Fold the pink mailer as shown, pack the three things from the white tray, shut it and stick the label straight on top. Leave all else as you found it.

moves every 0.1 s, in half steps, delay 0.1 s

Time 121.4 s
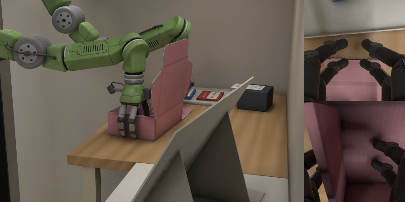C515 R487612588500600499540501592058t519462647i518537646m482536646r482462646e411552598 L525605677502600506591501460020t519518647i518482647m482483647r482517647e452565686

Ri500508502 L501500498
L501504498
L502520496
Rm500509501 L503536493500498500500
L503536495
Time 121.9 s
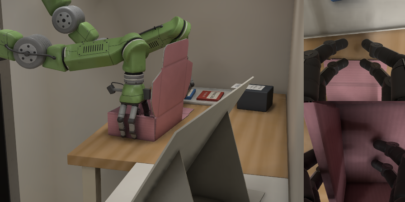C515 R487612588500600499540501592059t519462647i518537646m482537646r482462647e411552598 L525607676502600506591501460020t519518647i518482647m482483647r482518647e452566686

Ri500508502m500510501 L500526496
L497512492
L493504486
Ri500509502 L493502483
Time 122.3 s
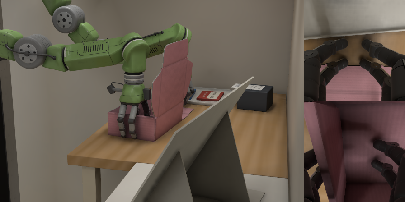C515 R487612588500600499540501592059t519462647i518537646m482537646r482462647e411552598 L525612675502600506592501460020t519518647i518482647m482483647r482517646e451567686

L493502486m500499500
L493494486r500501500
L494486484
L494476484
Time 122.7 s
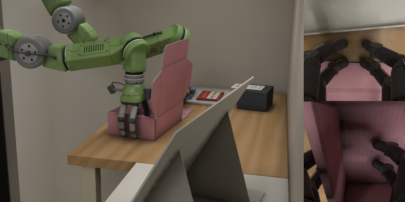C515 R487612588500600499540501592058t519462647i518536646m482538646r482462647e411552598 L525612674502600507592501460020t519518647i518482647m482483646r482518646e450567685

Ri500511502 L493470481
L491466478
Ri500512502r500502500 L491466473
Rt500502500m500506501 L487468467m500498501
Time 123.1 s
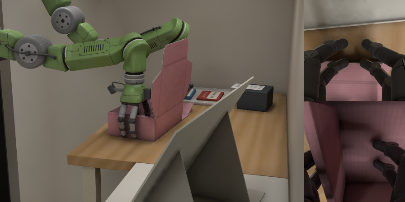C515 R487612588500600499540501592059t519461647i518536646m482540647r482461647e411552598 L524605673503600507592500460020t519518647i518482647m482483646r482518646e451566684

Rm500505501 L485470462r500501501
Ri500513502r500502500 L482474458
Rm500504501r500502500 L479478455r500502501
Rm500503501r500502500 L478488452
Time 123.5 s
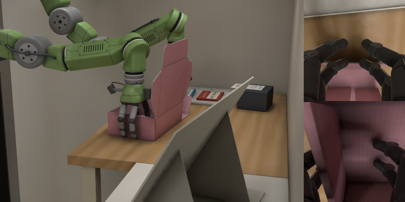C515 R487611588500600499540501592059t519462647i518537647m482541647r482462647e411552598 L522598667503600507592500460020t519518647i518482647m482482646r482517646e452563682

Rm500502501 L478496452t500502500i500497500m500496501r500506501
Ri500512502m500501501r500501500 L479504455t500508500i500492500m500490501r500513501
Rm500500501r500499500e498510504 L482512458t500513500i500486500m500482501r500521501e485496486
Rt500499500m500499501 L483514465t500517500i500483500m500474500r500529500
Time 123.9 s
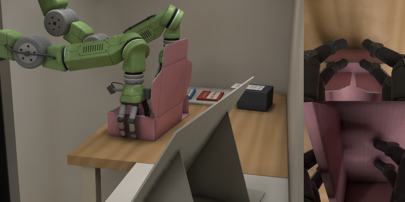C515 R487611587501600499540501592059t519463647i518538647m482542647r482463647e411552598 L518595657502600506592500460025t519521647i518480647m482481646r482518646e450560678

L485512475502496501500t500518500i500482500m500467499r500535499
Rm500498501 L493496497499482506500t500513499i500486499m500466498r500538498
Rm500497501 L500482518494466513500t500508500i500491500m500468498r500534497
Rm500496500 L509480524489448519500t500503500m500487499r500504500
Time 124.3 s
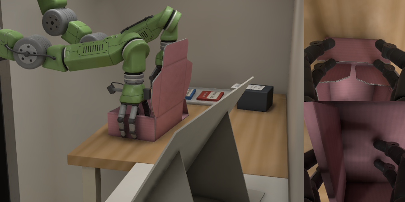C515 R487611587501600499540500592059t519462647i518538647m482541647r482462647e411552598 L515595652500600506594502465065t519541647i518460647m482453646r482549646e449558676

L509492522487436523500i500498500m500507502r500491502
Ri500513501m500496500 L508502521488428525500m500515503r500485503
Rt500501500m500496500r500501500 L508506521487426527500m500514502r500489502
Rm500495500 L508508521484424528500r500493501
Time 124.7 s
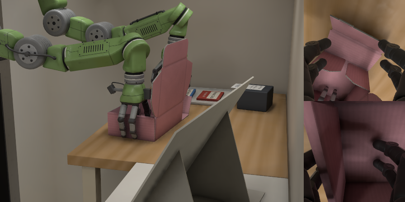C515 R487611588500600499540501592059t519462647i518537647m482540647r482461647e411552598 L516593657485599494598516508072t519544647i518456647m482447646r482551646e454548681

Ri500514501 L508510521484424528500
Rm500494500 L508512521485424526500
L508510521485424526500m500501500
Ri500515501m500494500r500502500 L504512520485424526500
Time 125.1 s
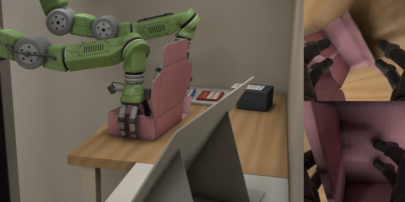C515 R487612588500600499540501592059t519462647i518537646m482540647r482461647e411552598 L518595661475592471574538555073t519544647i518456647m482455647r482545647e457544689

Rm500493500 L505510518486428524500
L501508512492454516500
Rm500492500
Rt500502500i500516501
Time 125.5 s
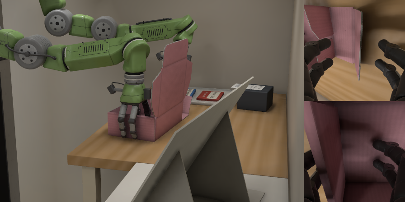C515 R487612588501600499540501592059t519462647i518536646m482540647r482462647e411552598 L518596664479585451534553578073t519545647i518456647m482455647r482545647e455545695

hold
Ri500516501m500491500
Rr500502499
L501500498
hold
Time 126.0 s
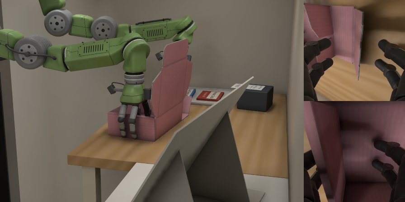C515 R487612588501600499540501592061t519462647i518539646m482537646r482462646e411552598 L518596664479585451533553578073t519545647i518456647m482455647r482545647e455545695

Rr500502500
Rt499501499
Ri500512502
Rm500496500r500503500
Rt500502500i500511502m500497500 L500520496491500505500t500499500i500502500m500502500r500499500
Ri500510502 L500554491478500509500t500493499i500510499m500510499r500490499
Rm500498500 L492560474475500510500t500498500i500502500m500502500r500498500
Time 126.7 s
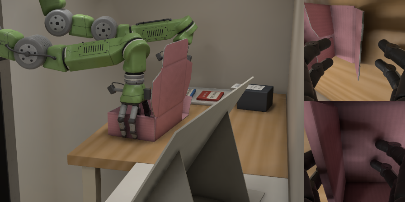C515 R487612588501600499540501592062t518462646i518541646m482535646r482462646e411552598 L519598663478583449533555577072t519544647i518456647m482456647r482545647e455546696

Ri500509502m500499500 L480536449t500498500i500502500m500502500r500498500
Ri500509502m500500501 L470514433t500491499i500511499m500512499r500489499
Ri500508502m500501500r500502500 L465504428t500498500i500502500m500502500r500497500
Rt501502500m500502500 L472498438t500496500i500505500m500505500r500494500
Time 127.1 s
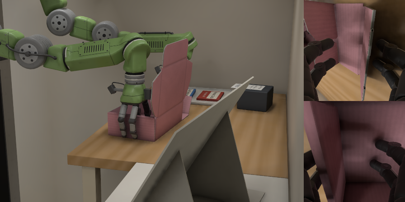C515 R487612588500600499540501592062t518462646i518540646m482534646r482462646e411552598 L515606654475576441531565570061t519539646i518462646m482462646r482539647e454550694

Ri500507502 L480490453505500498500t500500501i500497501m500497501r500501501
Rt501501500m500503500 L484478464511500496500
Ri500506502 L485462466518500491500i500498500m500498500
L483460461526500488500t500497500
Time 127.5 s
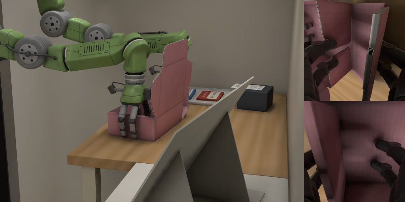C515 R487612588500600499540501592062t519462646i518540646m482535646r482462647e411552598 L511604643476579444531561573058t519539647i518465647m482465647r482537647e449552689

Ri500505502m500503500 L478466452531500486500t500497500
Ri500505503m500503501 L478476449531500486500t500497499r500498499
Ri500504503 L478486452528500487500t500496499
Rt499502500m500501500 L484494464521500492500
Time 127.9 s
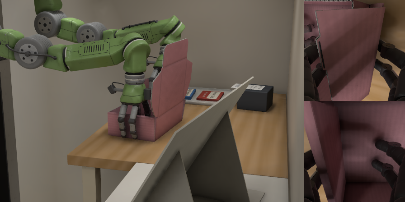C515 R487612588500600499540501592062t519462646i518540646m482538646r482462647e411552598 L507598635484591462536541584058t519538647i518464646m482463647r482538647e444550682

Ri500503502m500501500 L492498479511500496500r500498499
L503500504497500501500t500499500i500498500m500498500r500500499
Rm500499500 L513506533483500507500
Ri500502502 L521514550478500509500t500503500i500496500m500497500r500503500
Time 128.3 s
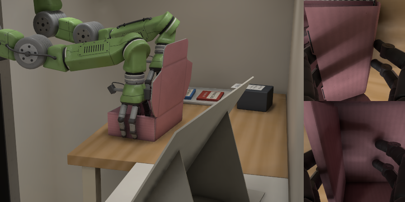C515 R487612588500600500540500592062t518462647i518540647m482539647r482462647e411552598 L505597631488595470537533587057t519536646i518463646m482463647r482537646e443549679

L522524551480500510500i500497500m500497500r500503501
Ri500501502 L522508546t499505500i500496500m500496500r500505501
L521470543500500500500t500504500
Ri500501502r500503500 L522438548500500500500t500495500i500505500m500505500r500495500
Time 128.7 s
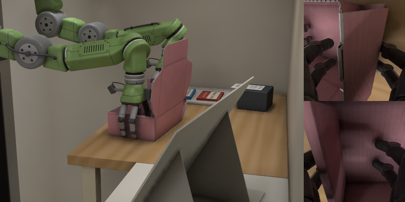C515 R487612588500600499540500591061t518462647i518540647m482538647r482462647e411552598 L509600641482589458535546582064t518540647i518460646m482460647r482540647e446550685

Ri500500502 L525426559488500506500t500491500i500511500m500510500r500490500
Rt501502500 L534438574469500514500t500497500i500505500m500505500r500495500
Ri500499502 L539466585451500523500t500489498i500516497m500516497r500484497
Re497506505 L536506577445500527500t500496500i500503500m500503500r500497500e573480566
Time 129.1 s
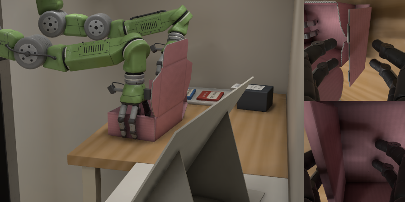C515 R487612588500600500540500591062t518462647i518540647m482538647r482462647e411552598 L514586653479583449533555576052t518535647i518466647m482466647r482534647e452541692

Ri500498502 L525550554446500525500t500492499i500510498m500510498r500490498
Rt500502500 L509574524453500520500t500501501i500497501m500497501r500503501
L494574488464500516500
Ri500498502 L481560456472498513500t500504500i500494501m500494501r500506501
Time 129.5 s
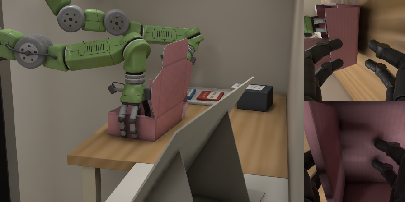C515 R487612588500600499540501592061t519462647i518539647m482537647r482462647e411552598 L519592664466552422521585548038t518528646i518474645m482474645r482526645e467540704

L465534424478498509500i500496501e485546475
Rt500503500r500504500 L458512411480498508500t500504500i500495500m500496500r500505500e464548463
L462500422480500508500i500497500r500503500e473532469
Rt499504499i500497501 L474490439483500507500t500504500i500495500m500496500r500504500e483520476
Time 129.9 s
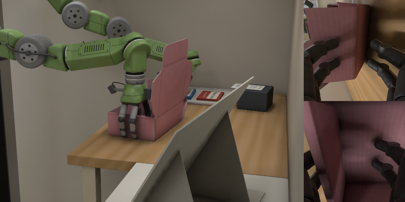C515 R487612588500600499540501592061t519461647i518539647m482537647r482461647e411552598 L514600651463534413513594531048t518532646i518468646m482468646r482532646e467547700

Re497510505 L479482455495500502500t500503500e472518480
Rr500504499 L482474463506500496500t500504500i500494500m500495500r500505500
L480476462514500493500t500503500i500495500
Rr500505499 L482484463522500491500t500504500m500495500r500504500
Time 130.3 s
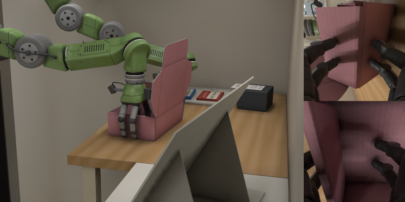C515 R487612588500600499540501591061t518462647i518539646m482537646r482462647e411552598 L509596640462529412512596527057t518536646i518463646m482464646r482536646e461551696

Ri500496502 L488492470528500487500r500503500
L491498478533500487500t500503500r500503500
Rm500501501r500505500 L492502480536500484500
Rt501504500i500495502 L493502483540500481500t500502501r500502501
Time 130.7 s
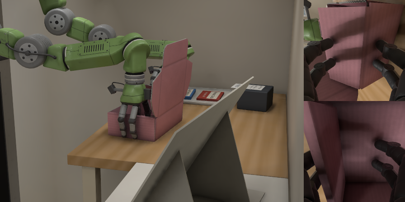C515 R487612588500600499541501591061t518462646i518539646m482537646r482462646e411552598 L507594635466549420520587545065t518540646i518460646m482460646r482541646e452553691

L493502483540500481500r500500501
L493504486539500483500i500501500m500501500
Ri500494501m500501500 L494508488536500484500t500493499i500510499m500510499r500490499
Rt500504499 L497508492536500484500t500492499r500489499
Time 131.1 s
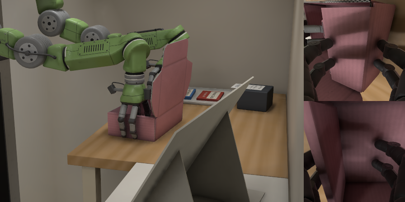C515 R487612588500600499540500591061t519462647i518539647m482538647r482462647e411552598 L505596632474574438529567568067t518543647i518459646m482460646r482542647e447553686

L497508492534500485500t500493499i500509500m500509500
Ri500493501 L499506493534500485500t500493500i500508500m500508500r500491499
L498508495535500483500t500493500i500508500m500508500r500491499
L497508496535500483500t500493499i500508499m500508499r500492499
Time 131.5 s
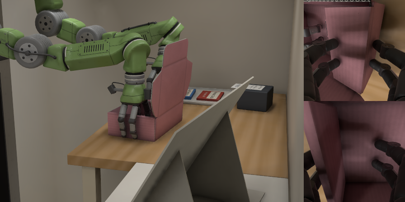C515 R487612588500600499540500591061t519462646i518539646m482537646r482462647e411552598 L505598631483590459535544583050t518534646i518469646m482469646r482534646e444553681

Rt500505500i500492502 L497510496536500486500t500493499i500508499m500507499r500492499
Ri500492501r500505499 L499510497534500485500t500494499i500507499m500507499r500492499
L501512498531500486500t500495499i500506499m500506499r500492499
Ri500491501 L500514500526500488500t500496499i500505499m500506499
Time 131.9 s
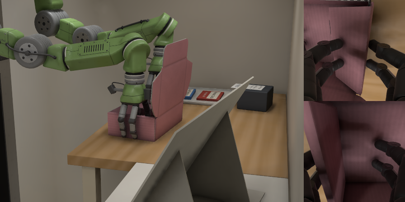C515 R487612588500600499540500591061t519462647i518539647m482538646r482462647e411552598 L505600631493598483539518591036t518528646i518475645m482475645r482527646e442552675

L499516502520500492500t500497500i500504499
Rt499505500 L499518502514500493500t500495500i500506499m500507499r500493499
Ri500490501 L501520503511500496500t500494499i500506499m500507499r500492498
Rr500506500 L501520503508502497500t500494499i500507499m500507499r500491498
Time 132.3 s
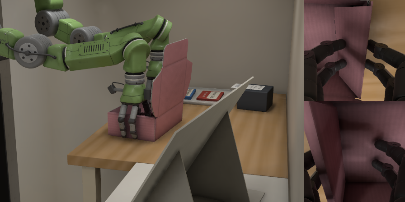C515 R487612588500600499540500591061t518462647i518539647m482538646r482462646e411552598 L506602632500600499539501592027t518523645i518480644m482480644r482523645e441553672

Rt500505499 L500520504502500501500t500493499i500507499m500507499r500490498
L500518504496500503500t500493498i500507498m500507498r500489497
Ri500489501m500501501 L502518505t500493498i500508498m500508498r500489497
L501518507496500503500t500493498i500509497m500509497r500489497
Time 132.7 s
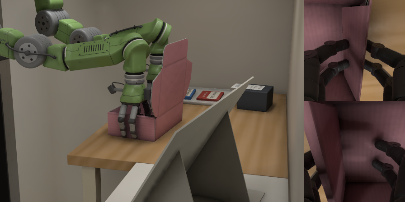C515 R487612588500600499541500591061t518462647i518540647m482538647r482462647e411552598 L506605633501600501539499592017t518519645i518485644m482485644r482518644e441554672

L501516507i500510497m500510497r500489497
Ri500488500 L501514507t500494498i500511496m500512496r500488496
Rm500501500r500505499 L501514507t500494498i500513495m500513495
Rt501504499i500487500 Lt500493498i500514495m500514495r500488496
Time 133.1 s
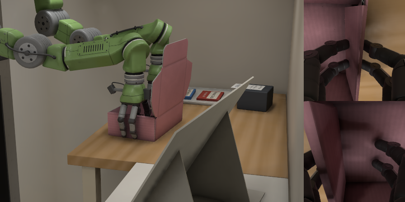C515 R487612588501600500541500591061t518463647i518540647m482538647r482463647e411552598 L506605634501600499539500592013t518516644i518486644m482486644r482515644e441554673

L502512505t500493498i500515494m500516494r500488496
L502512505t500493497i500516493m500517493r500487495
Ri500487500 L502514505t500492497i500518492m500518492r500486495
Ri500486500 L500516504i500519492m500519492r500485495
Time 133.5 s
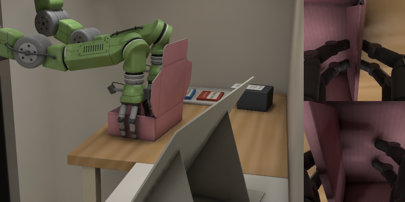C515 R487612588501600500541500591061t519462646i518539647m482538647r482462646e411552598 L507606634501600499539500592011t518514643i518487643m482487643r482513643e441554673

L500518504t500492497i500519491m500520491r500485495
L500518504t500491496i500520490m500520490r500484494
Lt500490496i500520490m500521490r500483493
Rt500505500i500485500 Li500521489m500522489r500482493
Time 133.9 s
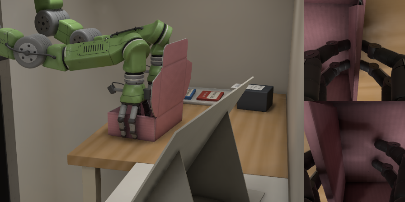C515 R487612588501600500541500591061t519462646i518539647m482538647r482462646e411552598 L507606634501600499539500592008t518513643i518488643m482488643r482512642e441555673

Rr500505500 Lt500490496i500522489
Lt500489495i500523488m500523488r500481492
Rt499505500
R493512501t499500500i500489500m500507500r500501500
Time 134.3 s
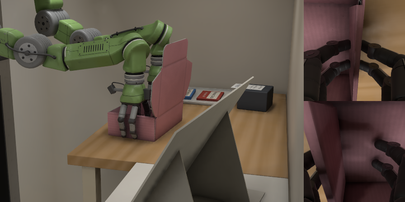C515 R487612588501600500541500591061t519462647i518539647m482538647r482462647e411552598 L507606634501600500539500592007t518512642i518489643m482489643r482512642e441555673

R494488499t500493500i500496501m500514500r500493500
R496456498t500487499i500503501m500518499r500488500
R503418499497500501500t500488500i500513501m500511500r500487500 Lt500490496r500483493
R502408501506508501500t500493500i500515500m500502500r500492500
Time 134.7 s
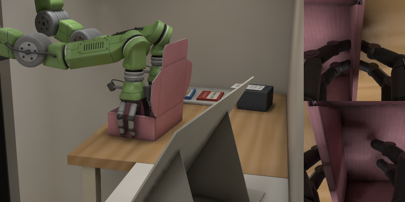C515 R487608588499600498541502591063t518456647i518535648m482549647r482457647e411550598 L507606634501600500539500592006t518512642i518489643m482489643r482511642e441555673

R502420501519524502500i500511499
R504442502531540504500i500507499m500497500
R504458502545550504500
R503466504551558504500
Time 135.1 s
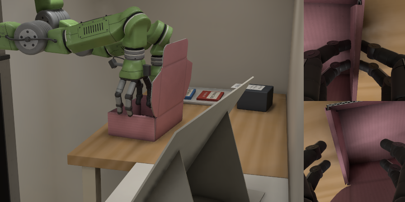C515 R487591588499599510555492583084t518449647i518549647m482552647r482449647e413540595 L507606634501600500539500592006t518512642i518489643m482489643r482511642e441555673

R502474505556562504500
R503478508557564505500
R504484511559562506500e474508470
R507488514562558510500e474526476
